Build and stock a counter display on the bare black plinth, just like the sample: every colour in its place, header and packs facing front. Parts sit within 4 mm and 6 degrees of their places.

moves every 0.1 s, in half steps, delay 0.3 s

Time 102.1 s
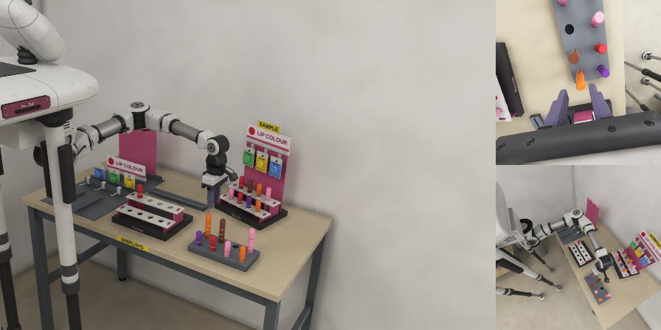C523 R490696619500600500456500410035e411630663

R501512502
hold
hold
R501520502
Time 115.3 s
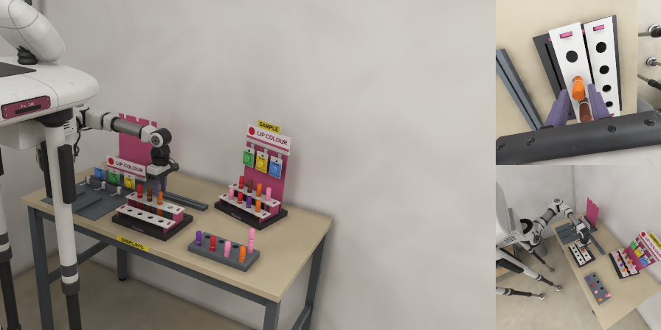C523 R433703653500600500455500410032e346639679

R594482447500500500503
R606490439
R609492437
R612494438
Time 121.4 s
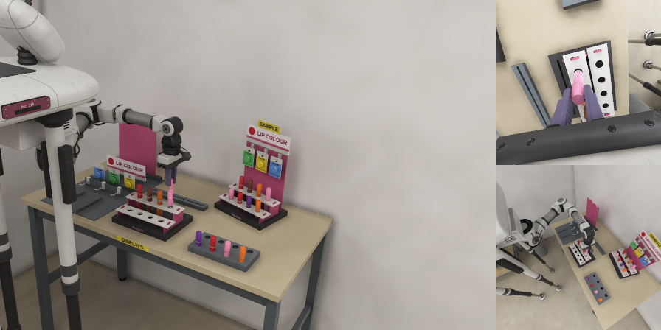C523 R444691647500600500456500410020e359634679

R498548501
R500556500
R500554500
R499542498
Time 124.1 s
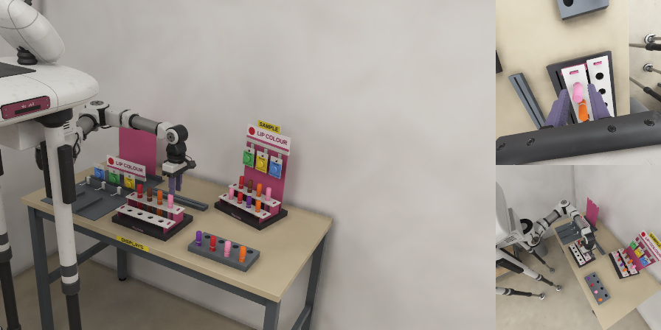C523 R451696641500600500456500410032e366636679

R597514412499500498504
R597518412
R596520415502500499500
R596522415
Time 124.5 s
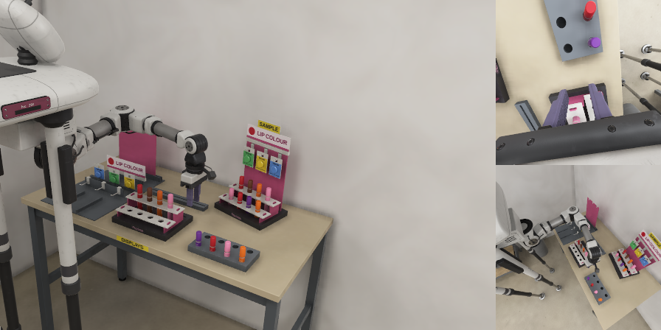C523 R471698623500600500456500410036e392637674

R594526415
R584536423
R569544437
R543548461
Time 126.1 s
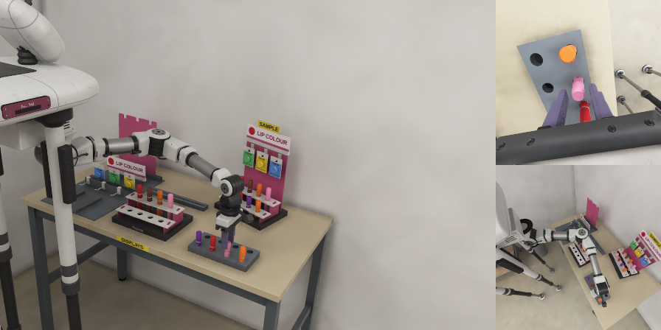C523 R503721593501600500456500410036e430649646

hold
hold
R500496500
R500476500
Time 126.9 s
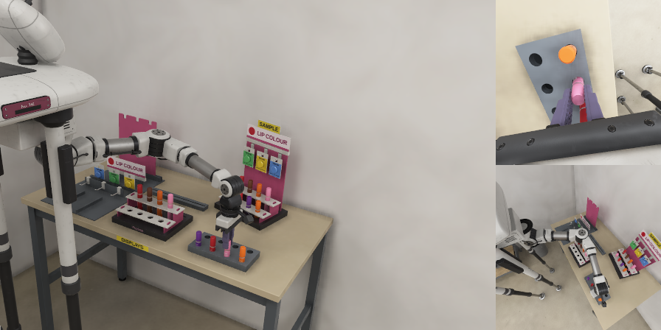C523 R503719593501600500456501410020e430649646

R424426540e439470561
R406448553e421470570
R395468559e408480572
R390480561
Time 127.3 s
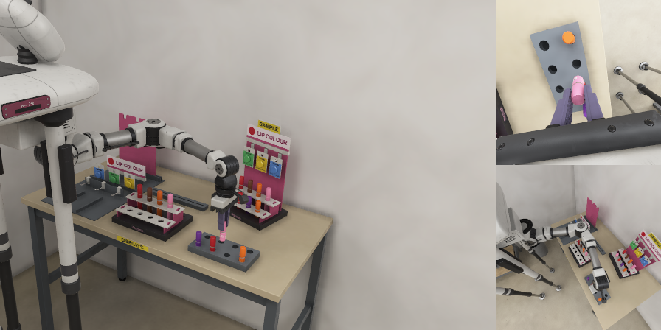C523 R496702597502600500456501410020e426641651

R388488562
R389496564
R389504564
R390508566499500503500
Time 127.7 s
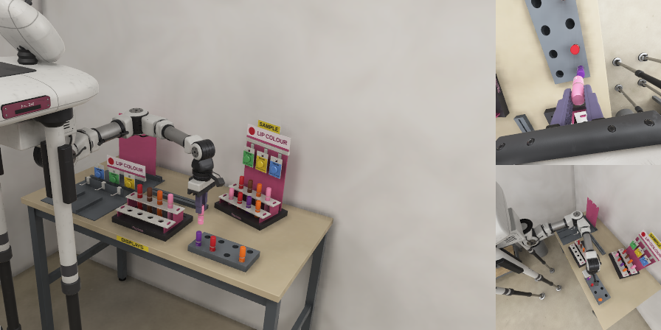C523 R474695609502600500456501410020e407636666

R390510566
R392512565
R391512563e359516512
R389512564
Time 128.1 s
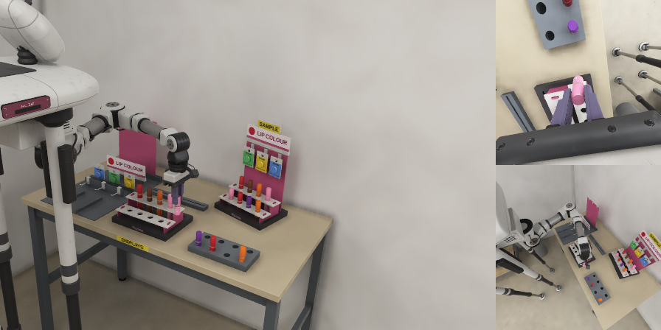C523 R452696623501600500456501410020e382635677

R389510564
R390510561
R393512560
R405520552
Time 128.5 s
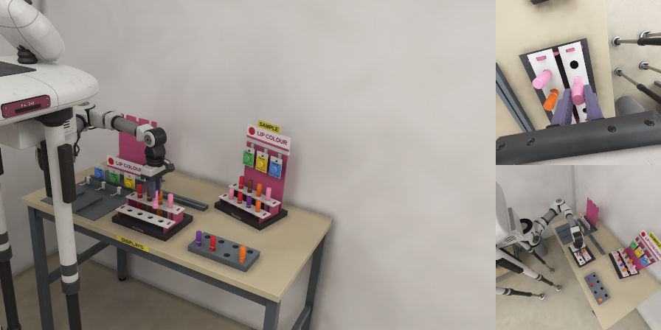C523 R429698636501600500456501410020e352638679

R424530540
R456538524e446524473
R481542512
R496528504
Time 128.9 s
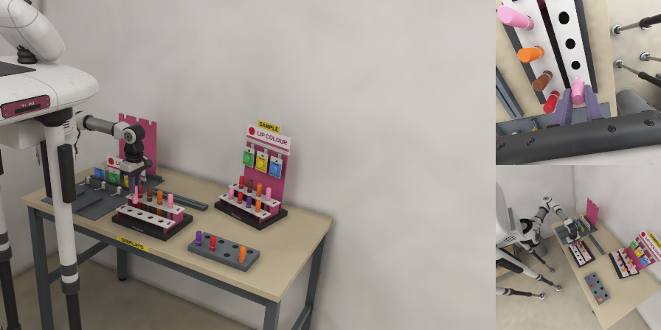C523 R407702648501600500456500410020e322639671

hold
hold
hold
R502506499
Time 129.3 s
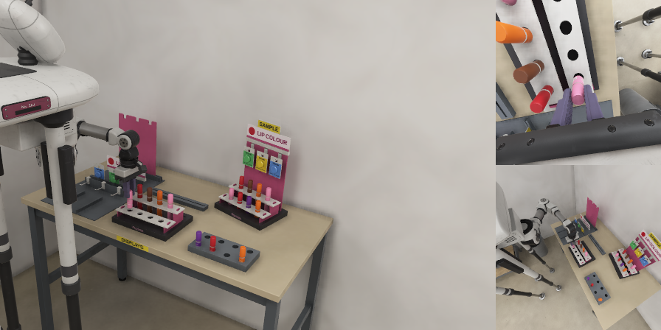C523 R403708650500600500456500410020e314644667

R501512497
R499516498
R500518500
R500526500
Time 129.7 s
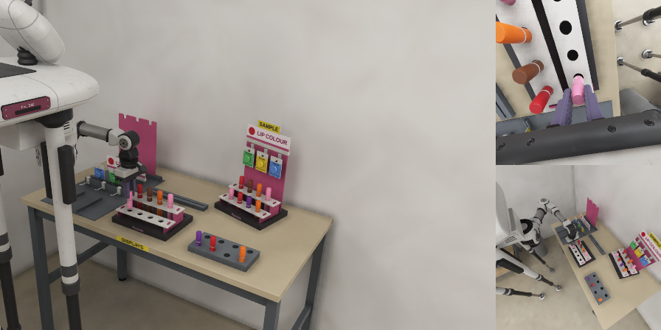C523 R403709650500600500456500410020e315644668

R500532500
R500530500
R500522500
hold
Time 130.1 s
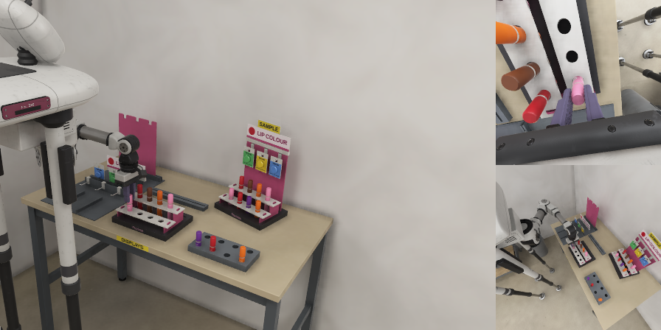C523 R403714650500600500456500410020e315646668

R500504500
hold
hold
R500500500498500501512
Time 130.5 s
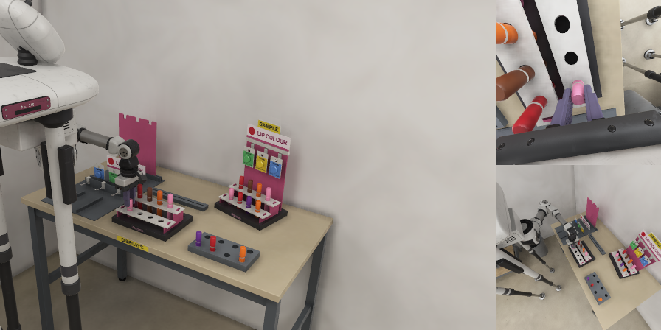C523 R403718650500600500456501410020e315648668

hold
hold
hold
hold
hold
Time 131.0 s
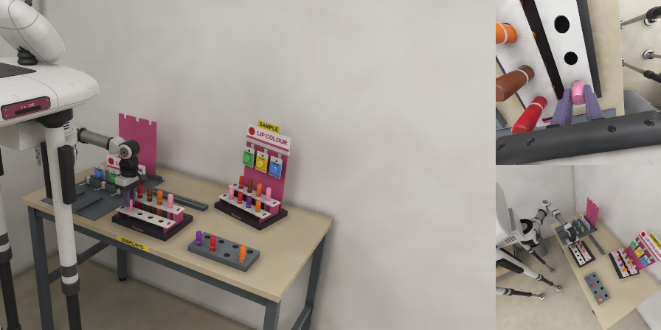C523 R403718650500600500456500410020e315648668

R500496500
R500474500
R502450499
R514442493
R533450481
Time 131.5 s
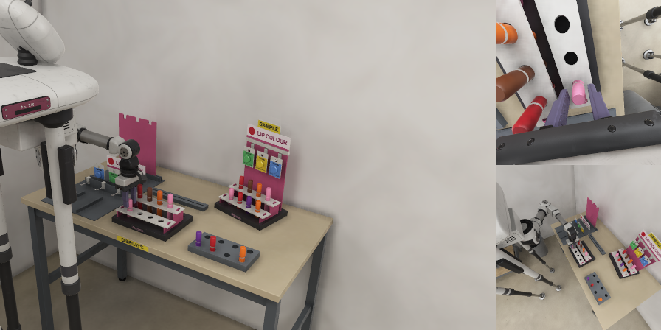C523 R403717650500600500456500410032e315648668

R566466463e585490541
R593478445501500502503e629498552
R611488436
R617492433
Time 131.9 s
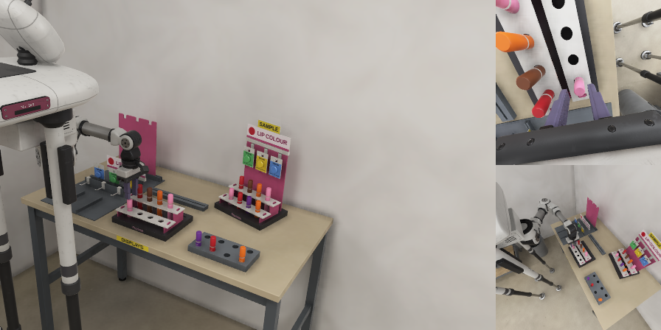C523 R405708649500600500456500410032e319642670

R618496432
R617498431501500497500
R617500431
R618502432e642508476
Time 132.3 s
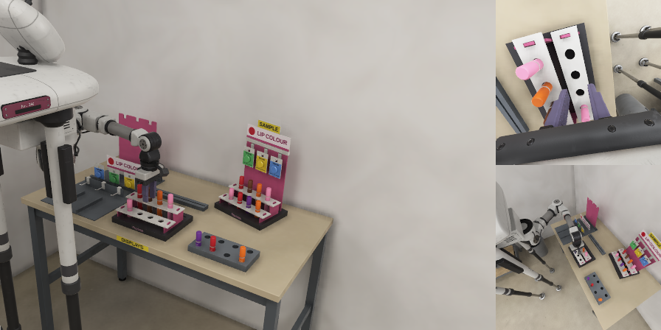C523 R428704636499600500456500410032e349642679

R618504432e637514466
R618506432
R619508434
R616512436
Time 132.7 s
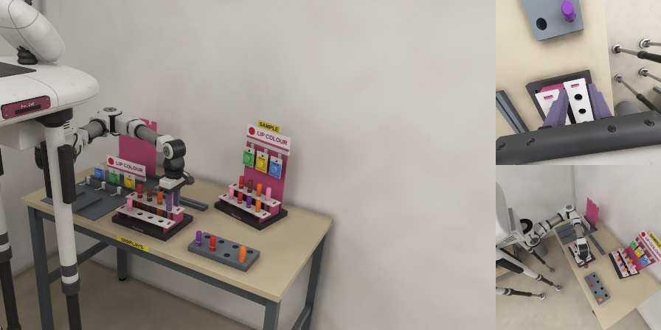C523 R453703621500600501456500410035e382642677

R605520441
R588532452
R555542471
R524546490
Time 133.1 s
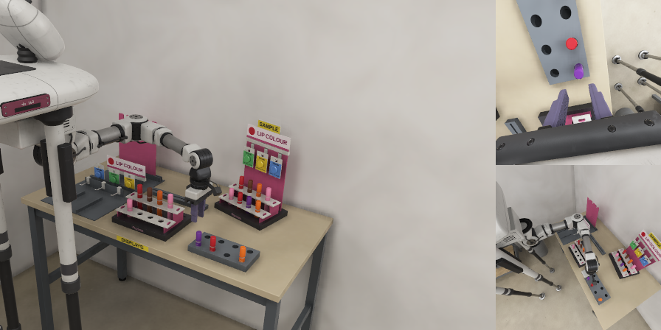C523 R477705607499600500456500410035e409643666

R505532502
hold
R501500502
hold
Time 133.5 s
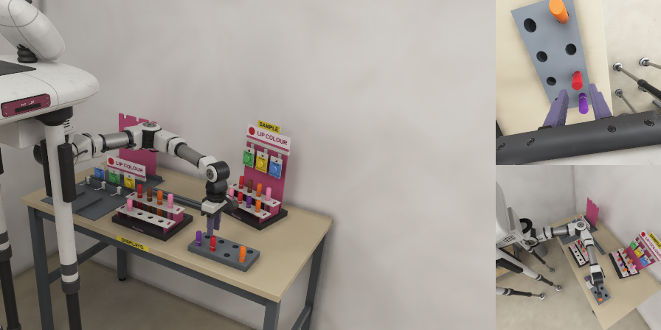C523 R490712600500600500456500410035e420647657

R501502502
R501518502
R500536500499500498500
R502542499
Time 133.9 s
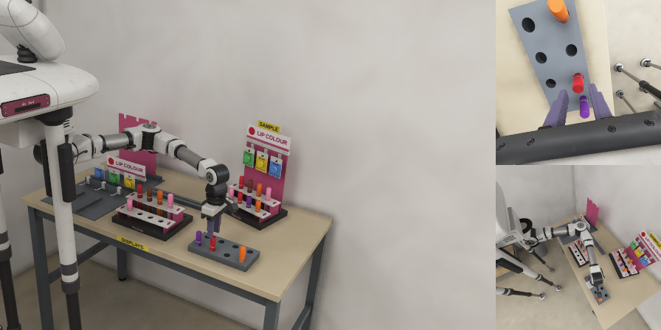C523 R490714600500600500456500410035e420648657

R500536500500500500465
R500520500
hold
hold
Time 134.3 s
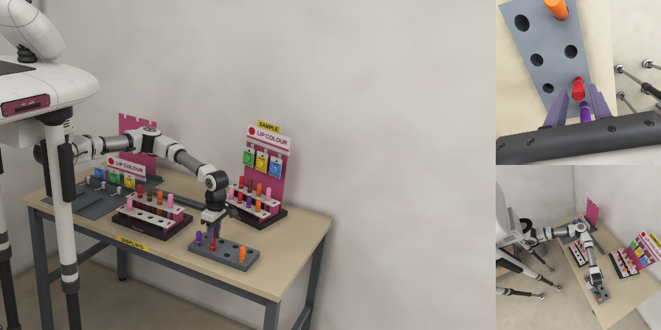C523 R490720600501600500456500410035e420651657

hold
hold
R500496500
R500476500
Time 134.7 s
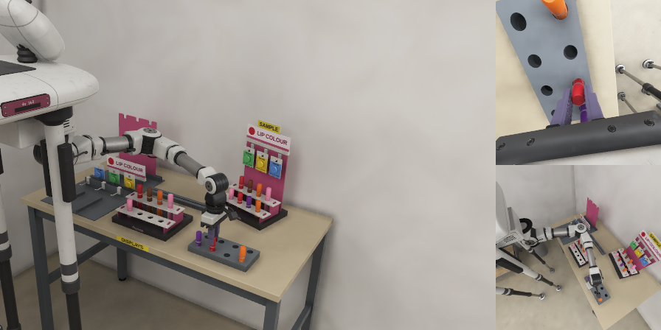C523 R490722600501600500456500410020e420652657

R498452501
R492426506
R479412512
R452414526
R426428539
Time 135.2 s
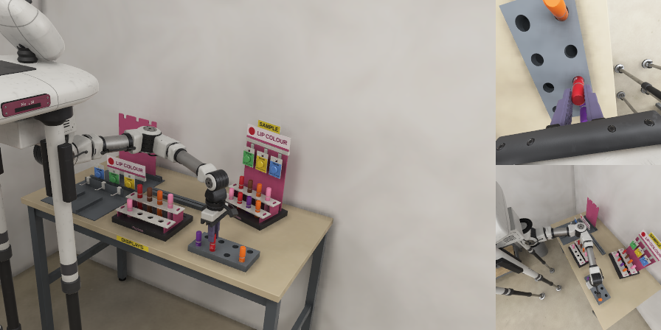C523 R490718600501600500456501410020e420649657

R406450553
R395468559e396490560
R391486563
R391496563
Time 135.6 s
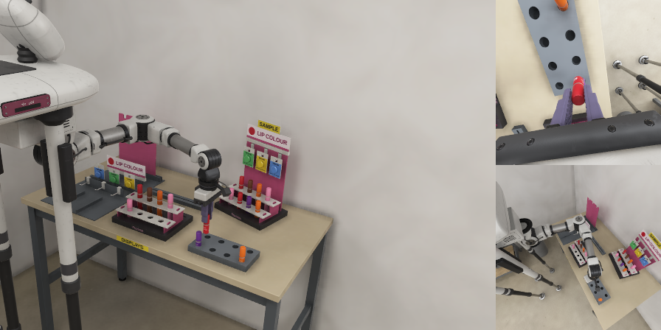C523 R481701605501600500456501410020e411640664

R392506565
R392510565
R392514567
R392514567499500503500e358516510
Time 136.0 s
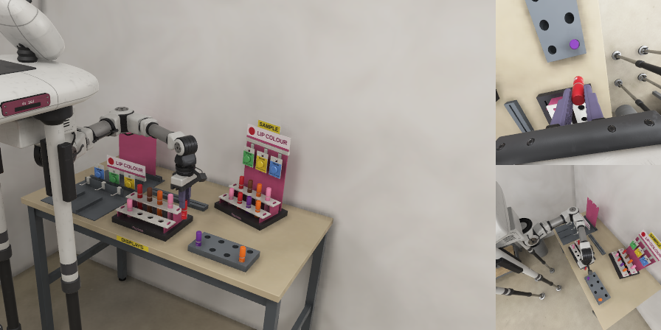C523 R459696618501600500456501410020e388639675

R392512565
R393512564
R407520555
R428528544
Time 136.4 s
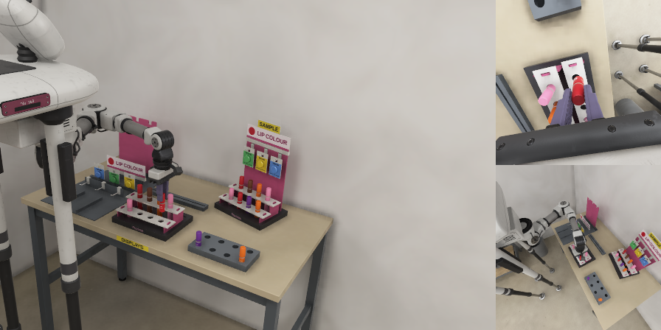C523 R439698630501600500456501410020e359640680

R459538525e445524483
R483540511
R495526503
R499508503
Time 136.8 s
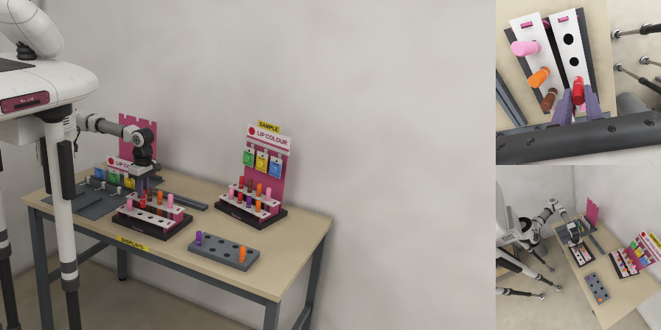C523 R417703643500600500456500410020e332642675

hold
hold
R502506499
R502514499
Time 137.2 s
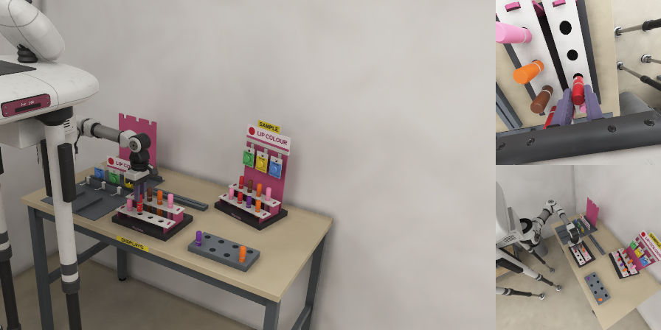C523 R415708644500600500456500410020e329646674

R502518499
R500520500
R500526500
R500532500
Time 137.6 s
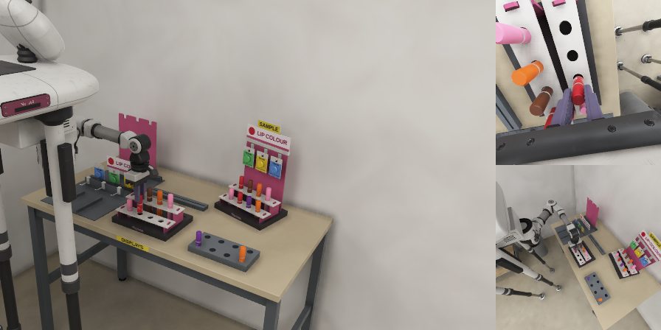C523 R415709644500600500456500410020e330646674

R500530500
R500522500
R500510500499500498500
hold
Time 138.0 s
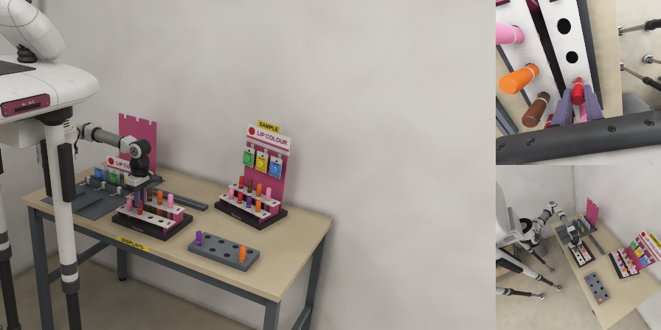C523 R415715644500600500456500410020e330649674

hold
hold
R500502500500500500512
hold
